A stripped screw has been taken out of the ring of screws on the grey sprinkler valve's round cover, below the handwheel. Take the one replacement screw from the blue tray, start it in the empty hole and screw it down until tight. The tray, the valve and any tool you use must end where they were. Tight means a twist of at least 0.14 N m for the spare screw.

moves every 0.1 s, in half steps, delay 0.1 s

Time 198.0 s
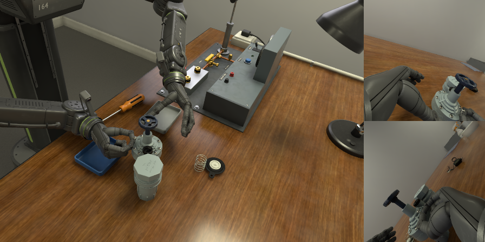C542 R488621361600494505505504400000t515532591i516543591m505537555r491535549l482534545e378599360 L506615375457547423413500549081t513510603i518411604m503410605r489410602l476412586e496578492

R500504504
R500500504
hold
hold
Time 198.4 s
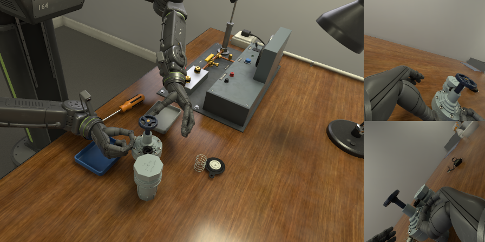C542 R488621361600494505505504400000t515532591i516543591m506537555r491535548l482535544e378599360 L506615374457547423413500549081t513510603i518411604m503410605r489410602l476412586e496578492

hold
R500500504
R500498504
hold
hold
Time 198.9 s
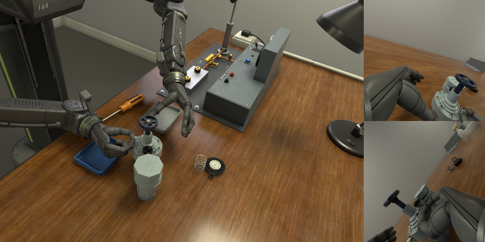C542 R488621361600494505505505400000t515532591i516543591m506537555r491535548l482535544e378599360 L506615374457547423413500549081t513510603i518411604m503410605r489410602l476412586e496578492

hold
R498500506
hold
hold
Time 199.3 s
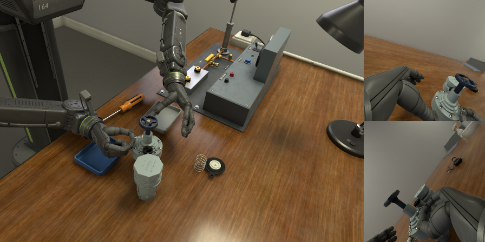C542 R488620361600494505505505400000t515532591i516543592m506537555r491535548l482535544e378599360 L506615374457547423413500549081t513510603i518411604m503410605r489410602l476412586e496578492

Rt500504498i501497498
Rt500501499i500499499
Rt500499500i500501500
Rt500498500
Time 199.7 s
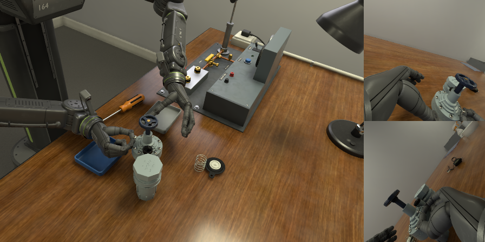C542 R488621361600494505505505400000t515532591i516543592m505537555r491535548l482535544e378599360 L506615374457547423413500549081t513510603i518411604m503410605r489410602l476412586e496578492

Rt500497500i500502500
Rt500497500i499503500
Rt500495500i499508500m500500501r500500501l500500501
Rt500497500i499509500m500499504r500500503l500499503
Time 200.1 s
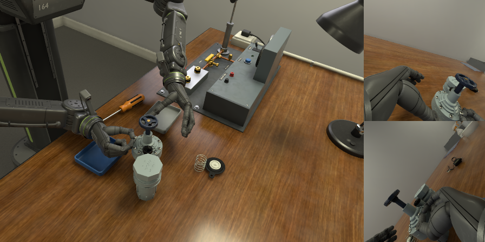C542 R488621361600494505505505400000t515529591i516545591m505537555r491535548l482535544e378599360 L506615374457547423413500549081t513510603i518411604m503410605r489410602l476412586e496578492

Ri499510501m500500502
Ri499507501m500500505l501498504
Rm500500505r500500502l501499503
Ri499504501
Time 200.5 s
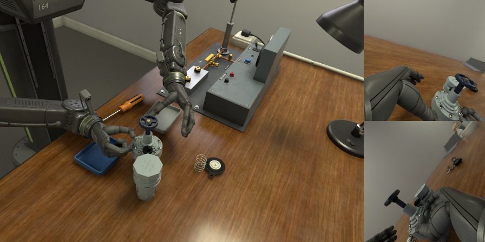C542 R487621361600494505505505400006t515527591i515553591m506537559r491535551l482533548e378599360 L506615374457547423413500549081t513510603i518411604m503410605r489410602l476412586e496578492

Ri499503501r500500502
Ri499502501l500500501
Ri499501501r500500502
hold
Ri499500502
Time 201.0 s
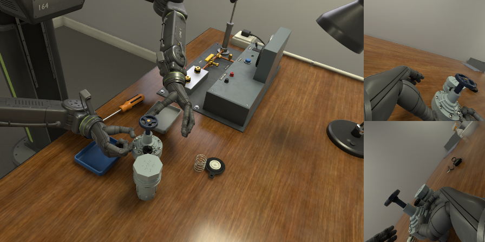C542 R487621361600494505505505400007t515527591i515554591m505537562r491535554l482533549e378599360 L506615374457547423413500549081t513510603i518411604m503410605r489410602l476412586e496578492

Ri499500501r500499501
R500498502498502502500i499500501
R500496504495506508500
R500494506495510512500i499500501
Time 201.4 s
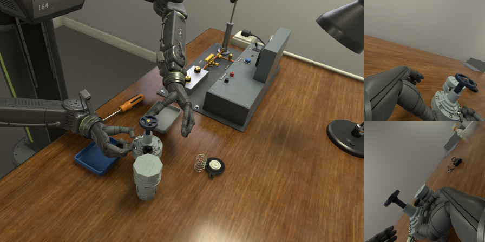C542 R487621361600494505505505400006t515527591i515553592m506537562r491534555l482533550e378599360 L506615374457547423413500549081t513510603i518411604m503410605r489410602l476412586e496578492

R499492508495512514500i499499500
R501490508495510514500
R502492506495508512500i500499499
R504494504495506510500i500499499
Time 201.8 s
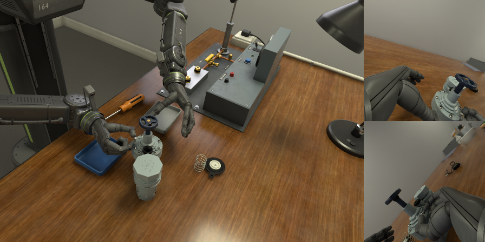C542 R487620362600501499499502400006t515527591i515553593m506537562r491534555l482533550e379599360 L506615374457547423413500549081t513510603i518411604m503410605r489410602l476412586e496578492

R504496504
R506498502
R508498503
hold
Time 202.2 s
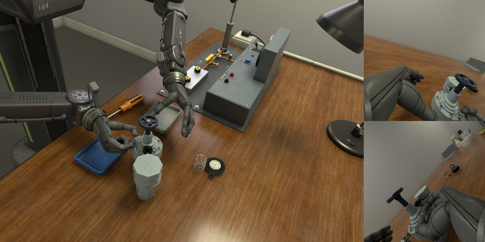C542 R488620362600505496496500400006t515527591i515552592m506537562r491534555l482533550e380599360 L506615374457547423413500549081t513510603i518411604m503410605r489410602l476412586e496578492

hold
hold
hold
R500494500
R498490498
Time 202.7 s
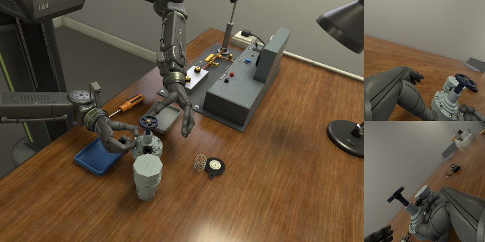C542 R489620362600506496496500400006t515527591i515552592m506537562r491534555l482533550e381599360 L506615374457547423413500549081t513510603i518411604m503410605r489410602l476412586e496578492

R496484498
R492478499500498500500e495484488
R474470500500494504500e477468478
R454462499499490508500
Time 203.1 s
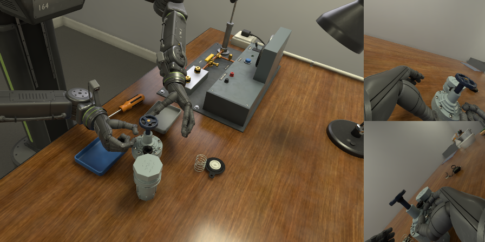C542 R488617361600506497497500400006t515527591i515552592m506537562r491534555l482533550e380598359 L506615374457547423413500549081t513510603i518411604m503410605r489410602l476412586e496578492

R436456498499484512500
R432456500499482514500
R448466501
R472480502500492506500
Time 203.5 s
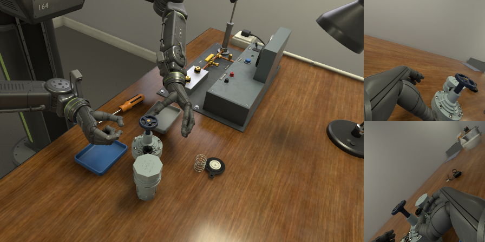C542 R479611361599512505505500400006t515527591i515552592m506537562r491534555l482533550e371589354 L506615374457547423413500549081t513510603i518411604m503410605r489410602l476412586e496578492

hold
hold
hold
hold
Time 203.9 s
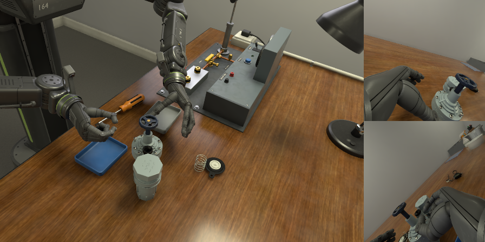C542 R477610361599514507507500400006t515527591i515552592m506537562r491534555l482533550e368585353 L506615374457547423413500549081t513510603i518411604m503410605r489410602l476412586e496578492

Rt500500501i500501502m500500501
Rt500494507i499508509m499501510
Rt499481513i501521513m498511528
Rt499471513i504531511m498534540
Rt500469506i504526504m500551532
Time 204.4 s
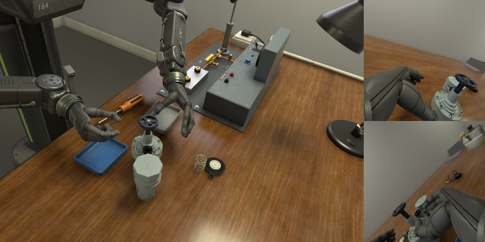C542 R477610361599514507507500400024t515516600i514566603m504540580r491534555l482533550e368585353 L506615374457547423413500549081t513510603i518411604m503410605r489410602l476412586e496578492

Rt498479500i505514500m501539516
Ri503506498m502525503
Rm501510500
hold
